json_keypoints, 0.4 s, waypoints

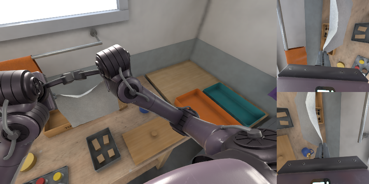R 523 -100 371, 64 0 -77, 77 0 64, 2. L 523 103 372, 64 1 -77, -77 0 -64, 2. Base. Head -27 47. Camera 127 -36 703, 61 -31 -73, -45 -89 0
{"right": {"points": [445.7, -100.8, 462.6, 514.6, -100.5, 363.8, 531.2, -100.5, 377.8]}, "left": {"points": [445.5, 101.9, 463.6, 514.2, 102.9, 364.6, 530.9, 102.9, 378.6]}, "base": [0.0, 0.0, 0.000], "head": [-0.472, 0.814]}

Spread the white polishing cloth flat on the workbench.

{"right": {"points": [445.7, -101.4, 462.2, 515.1, -101.1, 363.8, 530.5, -101.0, 376.7]}, "left": {"points": [445.6, 101.6, 463.4, 514.9, 102.6, 364.9, 530.3, 102.6, 377.8]}, "base": [-0.1, 0.2, 0.000]}
